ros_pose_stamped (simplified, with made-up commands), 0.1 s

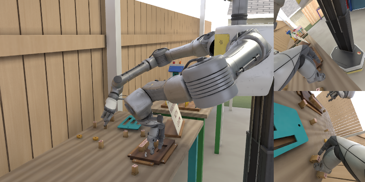R 685 -328 35, 42 4 -91, -9 100 0, 18, tips 15 27 134, 16 74 135, 7 47 81, -11 44 72. L 407 197 113, 0 0 -100, 51 86 0, 25, tips 14 -22 134, 16 -80 136, 7 -47 80, -11 -44 71. Base. Camera 448 1145 543, 3 -98 -21, -100 -3 -1
right_pose: {position: {x: 0.6849, y: -0.3276, z: 0.0352}, orientation: {x: -0.045, y: 0.975, z: 0.011, w: 0.217}}
right_gripper: {position: 0.0179}
right_thumb: {thumb_x: 0.0147, thumb_y: 0.0266, thumb_z: 0.1339}
right_index: {index_x: 0.0163, index_y: 0.0744, index_z: 0.1354}
right_middle: {middle_x: 0.0070, middle_y: 0.0470, middle_z: 0.0805}
right_ring: {ring_x: -0.0108, ring_y: 0.0436, ring_z: 0.0717}
left_pose: {position: {x: 0.4069, y: 0.1966, z: 0.1127}, orientation: {x: 0.265, y: 0.964, z: -0.001, w: 0.002}}
left_gripper: {position: 0.0246}
left_thumb: {thumb_x: 0.0139, thumb_y: -0.0225, thumb_z: 0.1342}
left_index: {index_x: 0.0165, index_y: -0.0796, index_z: 0.1357}
left_middle: {middle_x: 0.0072, middle_y: -0.0469, middle_z: 0.0795}
left_ring: {ring_x: -0.0106, ring_y: -0.0436, ring_z: 0.0711}
base: {forward: 0.0000, left: 0.0000, turn_left: 0.000}

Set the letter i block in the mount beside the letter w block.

right_pose: {position: {x: 0.6851, y: -0.3280, z: 0.0352}, orientation: {x: -0.045, y: 0.975, z: 0.011, w: 0.217}}
right_gripper: {position: 0.0166}
right_thumb: {thumb_x: 0.0147, thumb_y: 0.0276, thumb_z: 0.1339}
right_index: {index_x: 0.0163, index_y: 0.0724, index_z: 0.1354}
right_middle: {middle_x: 0.0066, middle_y: 0.0470, middle_z: 0.0803}
right_ring: {ring_x: -0.0108, ring_y: 0.0436, ring_z: 0.0718}
left_pose: {position: {x: 0.4068, y: 0.1966, z: 0.1128}, orientation: {x: 0.265, y: 0.964, z: -0.001, w: 0.002}}
left_gripper: {position: 0.0247}
left_thumb: {thumb_x: 0.0136, thumb_y: -0.0226, thumb_z: 0.1342}
left_middle: {middle_x: 0.0071, middle_y: -0.0473, middle_z: 0.0789}
left_ring: {ring_x: -0.0106, ring_y: -0.0438, ring_z: 0.0708}
